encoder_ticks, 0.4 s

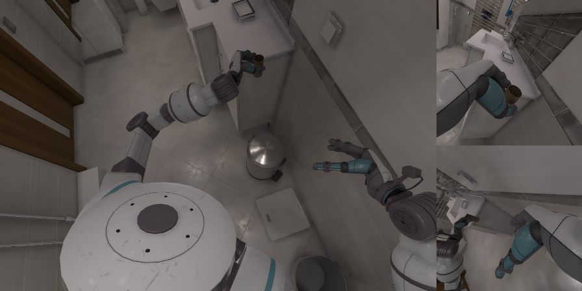R joints 40 71 20 136 97 -68 95, 551 -246 1043, 0 91 -41, 85 -22 -47, 119, tips 21 -14 152, 30 130 154, 6 130 155. L joints 85 37 -44 117 10 -82 124, 868 122 962, 69 -51 -51, -60 -80 -1, 36, tips 21 -24 153, 30 -80 155, 6 -82 155. Torso joints 286. Camera 237 -117 1679, 28 27 -92, 47 -88 -11
2499,2853,2275,3594,3156,1270,3125,119,21,-14,152,30,130,154,6,130,155,3021,2465,1547,3377,2158,1112,3456,36,21,-24,153,30,-80,155,6,-82,155,286

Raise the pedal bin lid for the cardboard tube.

2484,2818,2102,3576,3006,1360,3160,119,21,-14,152,30,130,154,6,130,155,2933,2464,1487,3450,2069,1103,3500,21,22,-32,152,30,-76,154,6,-78,154,287
